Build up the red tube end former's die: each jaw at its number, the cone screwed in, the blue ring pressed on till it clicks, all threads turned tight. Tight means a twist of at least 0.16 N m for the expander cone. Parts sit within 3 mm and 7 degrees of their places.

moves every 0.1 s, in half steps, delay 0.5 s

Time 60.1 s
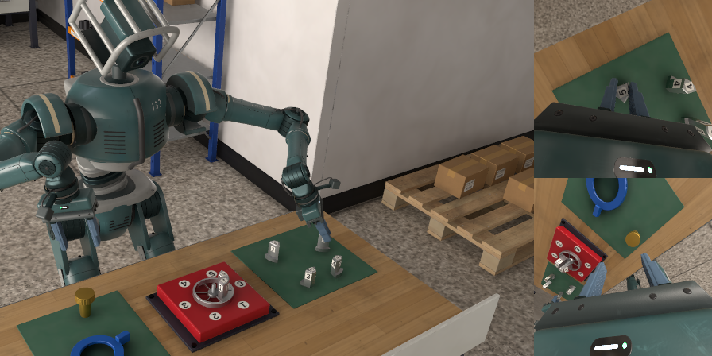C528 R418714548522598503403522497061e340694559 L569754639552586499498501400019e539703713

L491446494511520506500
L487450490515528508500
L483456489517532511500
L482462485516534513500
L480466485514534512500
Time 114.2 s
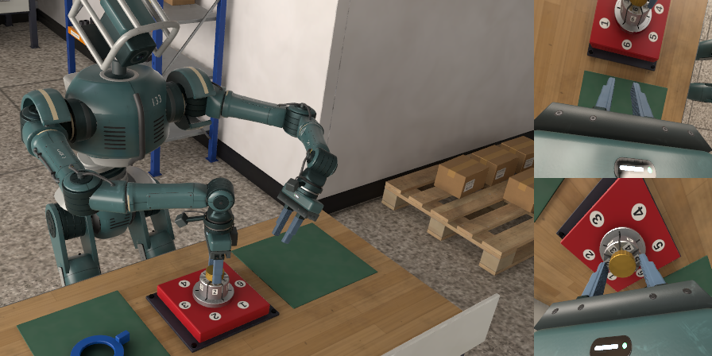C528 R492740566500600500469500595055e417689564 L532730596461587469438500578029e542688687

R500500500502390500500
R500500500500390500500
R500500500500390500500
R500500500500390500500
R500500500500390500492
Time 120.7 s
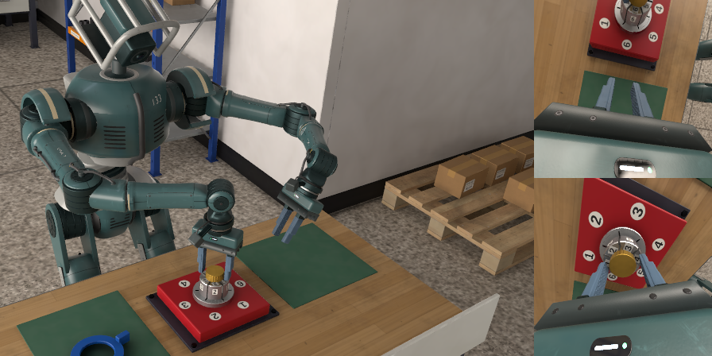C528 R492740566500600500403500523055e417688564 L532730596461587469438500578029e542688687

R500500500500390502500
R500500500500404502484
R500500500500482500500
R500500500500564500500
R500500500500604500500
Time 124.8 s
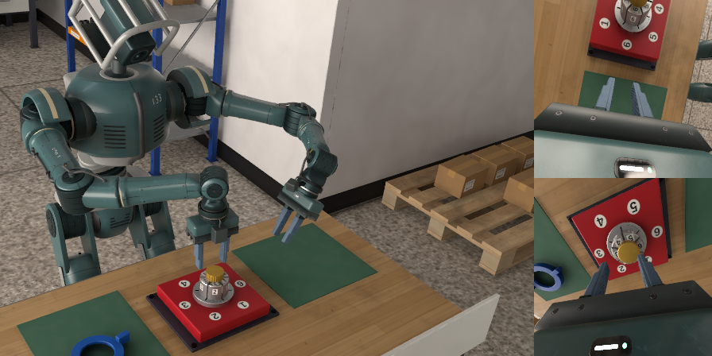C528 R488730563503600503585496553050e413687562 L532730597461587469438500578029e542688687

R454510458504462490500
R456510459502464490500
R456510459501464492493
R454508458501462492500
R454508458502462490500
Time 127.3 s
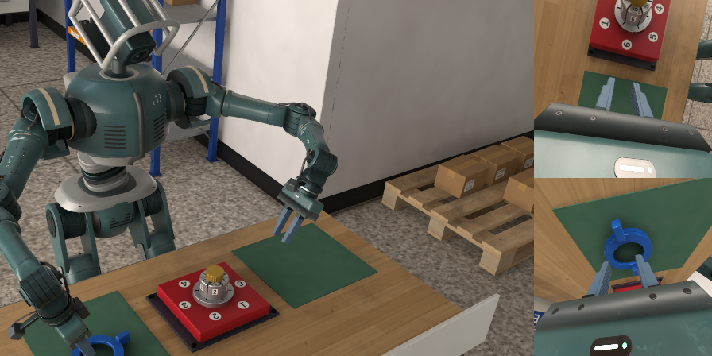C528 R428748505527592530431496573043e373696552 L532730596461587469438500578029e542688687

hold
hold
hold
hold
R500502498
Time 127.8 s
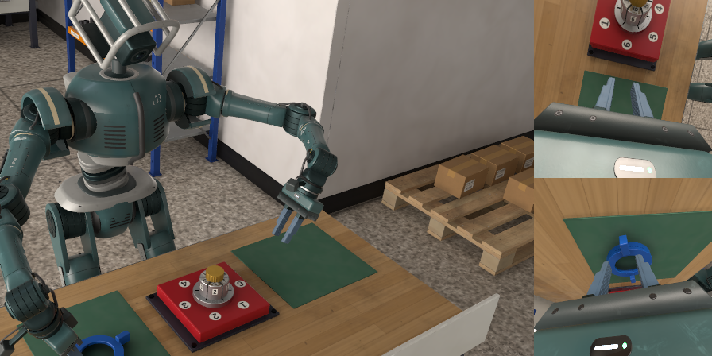C528 R424751502527591531425500566043e377696552 L532730596461587469438500578029e542688687

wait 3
R494508499e489514502 Le500510498
R488518498498502500482
R488530500
R491536505
R499536508
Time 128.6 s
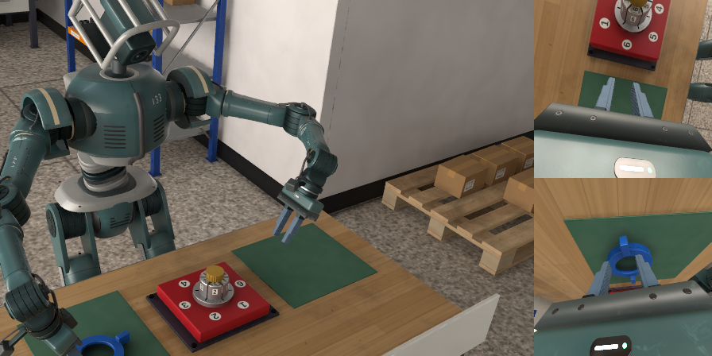C528 R424751502527591531425500566043e378696553 L532730596461587469438500578029e542688687

R503526505
R506512503
R502504502
hold
R500502500500500500474
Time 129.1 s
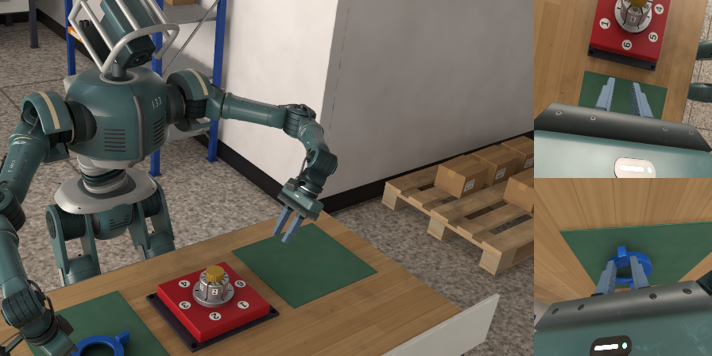C528 R422757502527591530426500567025e374700553 L532729596461587469438500578029e542689687

hold
hold
hold
R502498500
R502484502
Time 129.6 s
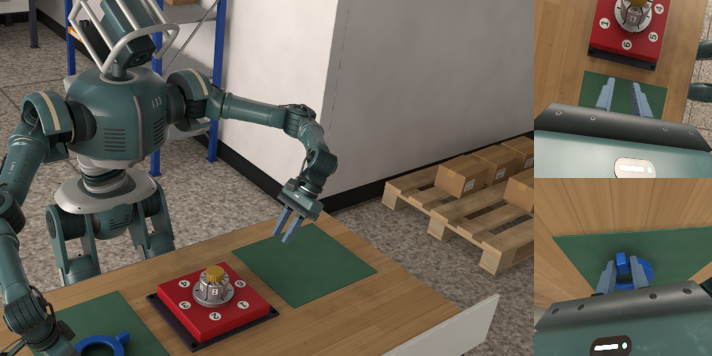C528 R423760503528591530426500567025e374701553 L532730596461587469438500578029e542689687

R505464505500502500500
R518436517502504500500
R530414529502504500500
R542406539500506498500
R547412546502506498500
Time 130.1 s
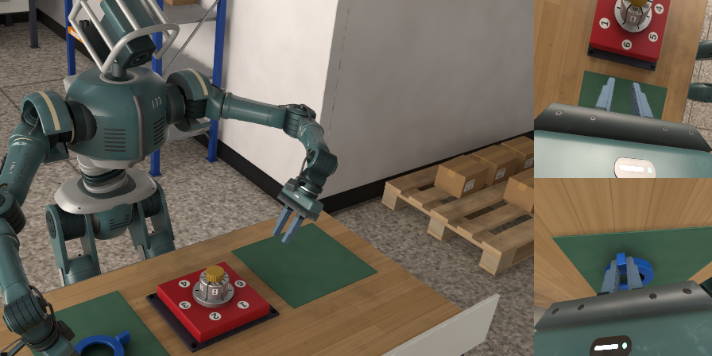C528 R423760503527591530426500567013e374701553 L532730596461587469438500578029e542689687

R558424554502506498500
R567438561502506498500
R574458571502508500500
R579476573502508500500
R581490574500506498500
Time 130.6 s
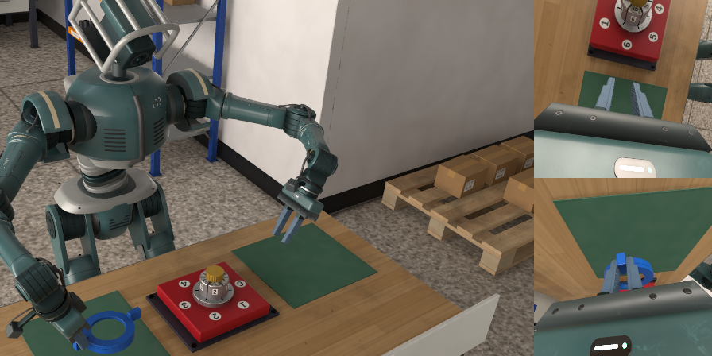C528 R429743508528592529428500569013e368696552 L532730596461587469438500578029e542689687

R581496576500506498500
R581498576502506498500
R581498576502506498500
R581500576500506498500
R577504573500506498500
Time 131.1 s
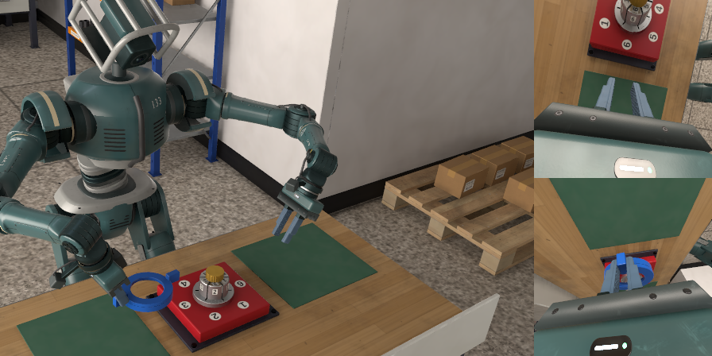C528 R447729526529592527433499574013e370694552 L532730596461587469438500578029e542689687

R563522559502506498500
R546542542
R525548522
R509538508500500498500
R500520500
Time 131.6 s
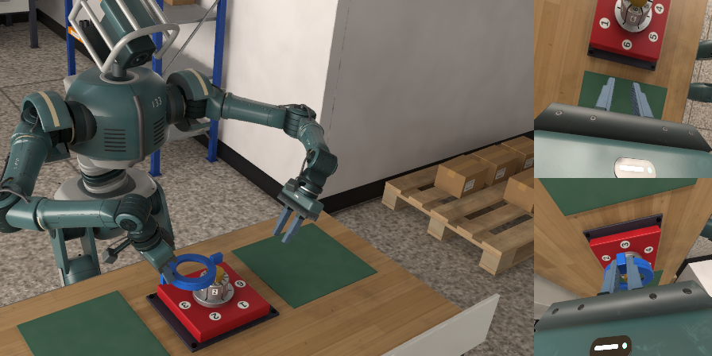C528 R469729547531592525438500578013e381696552 L532730596461587469438500578029e542689687

R498506500
hold
hold
R500504500500500498500 L489502492
R500510500 L473506479
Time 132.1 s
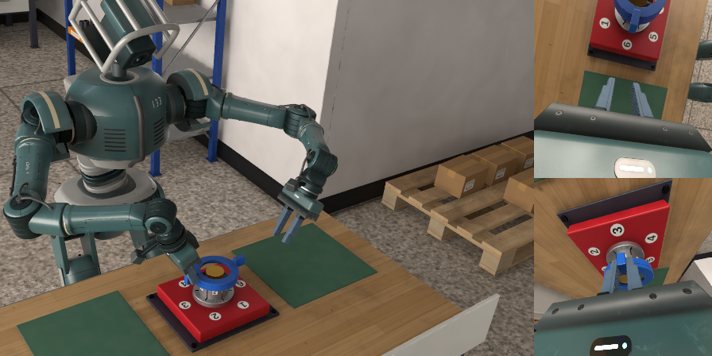C528 R480738557532591525440500580013e389700554 L532730596461587469438500578029e542689687

R498514500 L451512464
R498516500 L433514451500500502471
R500524500 L424516445
R500532500 L428514446
R500530500 L446510459
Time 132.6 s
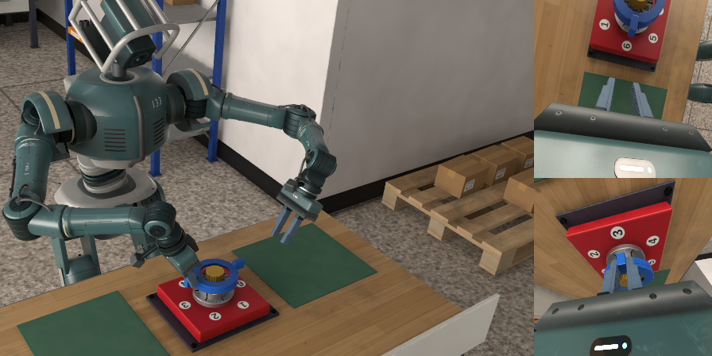C528 R479740557533591524440500580013e388701554 L531730595461587469438500578029e542689686

R500526500 L466506474
R500520500500500498500 L483504489
R500514500
R500508502
hold
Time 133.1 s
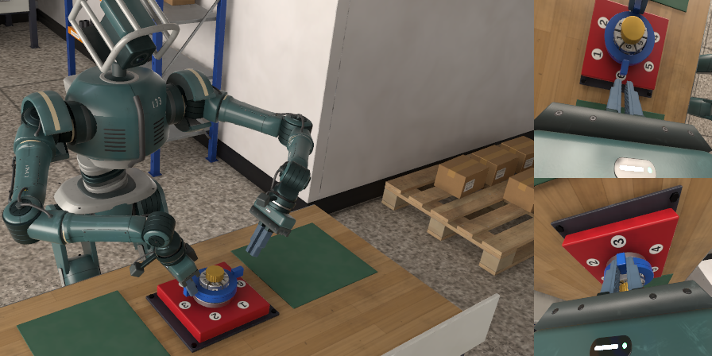C528 R479747556533591524440500580013e388704555 L513734581460586469438499578003e538691674

hold
L497508495
L491520492
L486534488
L482540485
L484534487
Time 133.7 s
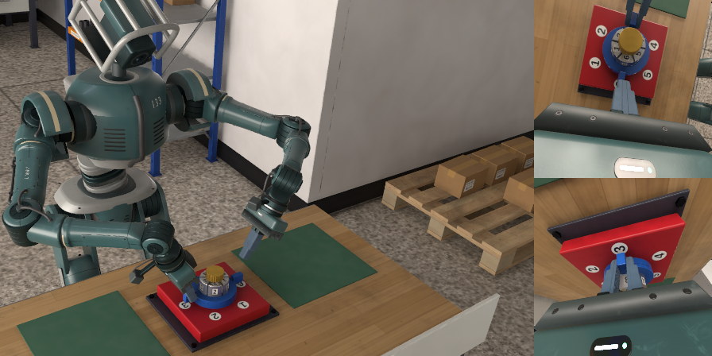C528 R479750556533591524440501580013e387706556 L510734579460586469438500578000e537692670

L489522492
L495516495
R500508502 L498514498
R500512502 L500512500
R502516502 L500516500
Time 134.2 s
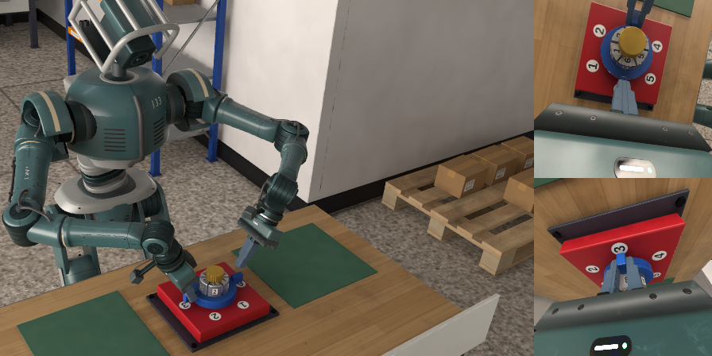C528 R479750556534591524440501580013e387706556 L507741577460586469438500578000e536695668

R502520502 L500520500
R502522502 L500522500
L500524500
L500520502
R500512502 L500514502
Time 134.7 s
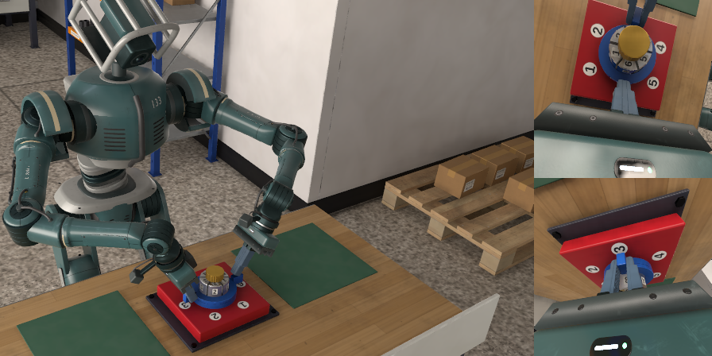C528 R479750556533591524440501580013e387706556 L506744575460586468438500578000e535697667

R500504502 L500504502
R500500502 L500488502
R500496502 L500474502
R500494502 L502474500
hold
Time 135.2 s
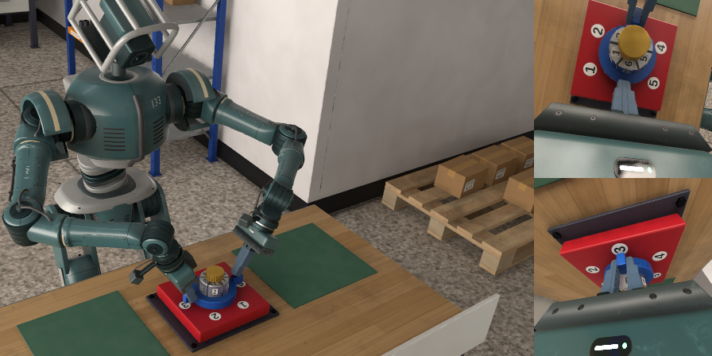C528 R479751556534591524440501580013e387706556 L506745575460586468438501578000e535697667

L500498500
hold
hold
hold
hold
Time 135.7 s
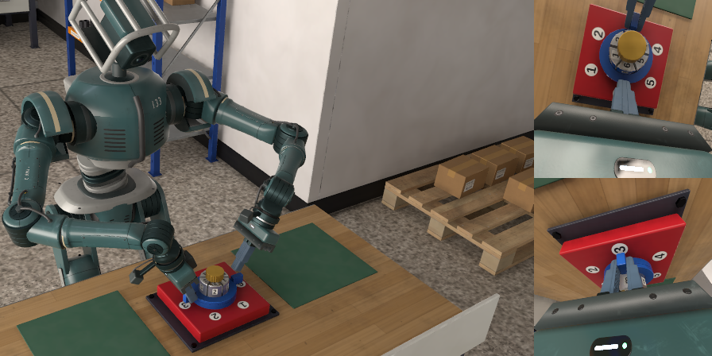C528 R479751556534591524440501580013e387706556 L506741576460586469438500578000e535695667

hold
L498500502
hold
L500500502
hold
R502496502500498500511
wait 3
R496496497 L502494502
R493482495 L507484505
R485460490 L517466511500500498530
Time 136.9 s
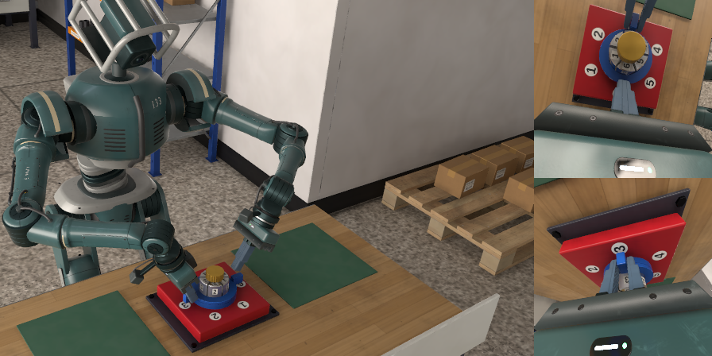C528 R480750557534591524440501580020e387706556 L506741576460586469438500578000e535695667

R476438484 L525446518
R471424481500500500516 L529434523
R469420481 L532430525
R475432482 L527440521
R484452487 L520460513
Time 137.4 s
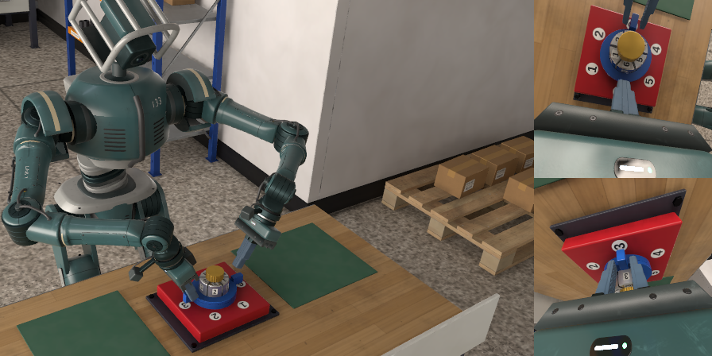C528 R478747556533591524440501580024e387705555 L507739577460586469438500578000e536694667

R491474492 L511478508
hold
hold
R500500500
hold
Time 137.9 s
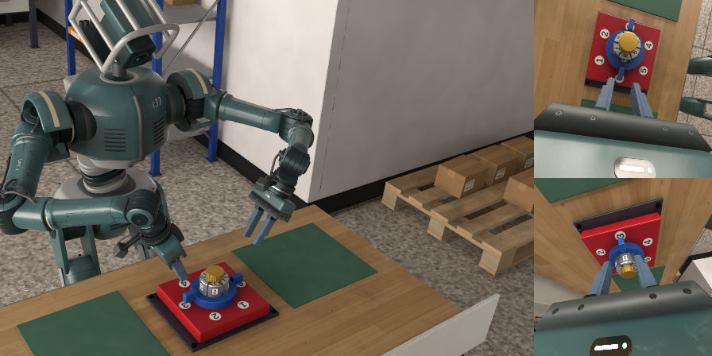C528 R471728551533591524440501580040e382697553 L514722582461587469438500578030e538687673

hold
hold
L502502498
hold
hold
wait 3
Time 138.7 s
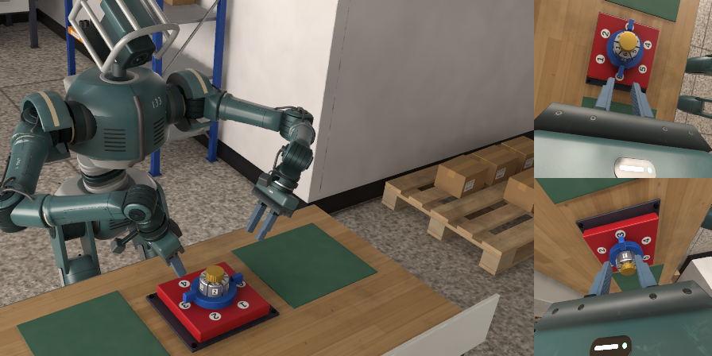C528 R471726550533591525440501580040e382695552 L515720583461587469438500578030e539686673

hold
hold
hold
hold
hold
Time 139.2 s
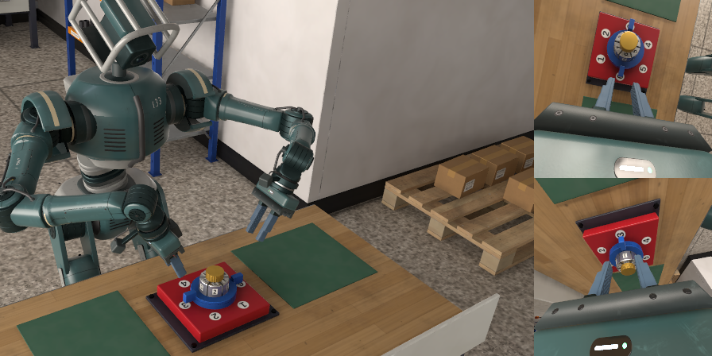C528 R471726550533591524440501580040e382695552 L515721583461587469438500578030e538686673

hold
hold
hold
hold
hold
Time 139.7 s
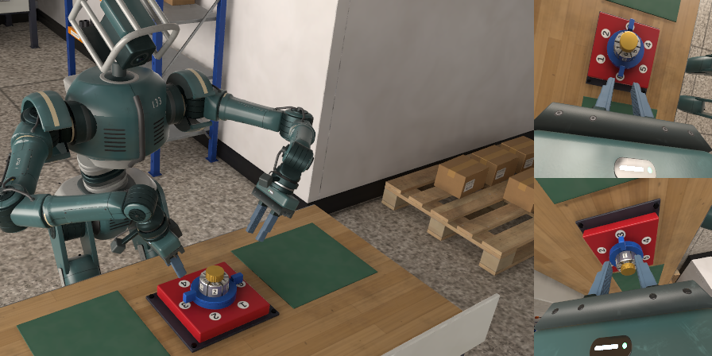C528 R471726550533591525440501580040e382695552 L515721583461587469438500578030e538686673

done
